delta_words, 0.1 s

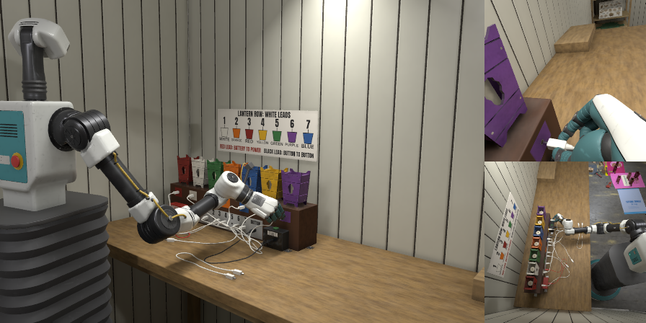R 132 407 1465, 50 69 52, 72 0 -69, 1, tips 16 36 124, 16 58 125, 7 45 63, -10 43 56, -22 41 51. Base. Camera 530, 0 14 99, 100 0 0

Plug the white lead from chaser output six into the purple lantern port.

R right 3 away 3 close 1t501508497i501491497m500500500r500500500l500500500 B500500500
